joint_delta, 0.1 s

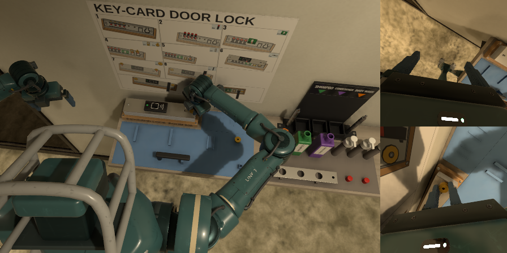R joints 88 41 -94 95 -94 74 -77, 519 -160 74, 15 13 -98, -73 -65 -20, 23. L joints 109 68 -102 112 -86 90 -122, 427 324 161, 9 2 -100, 25 -97 0, 110. Torso joints 369. Base. Camera -27 -214 1034, 44 5 -90, 12 -99 0

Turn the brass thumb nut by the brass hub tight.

R507486485520447514786491 L498500499500498497500500 T502 B500500500
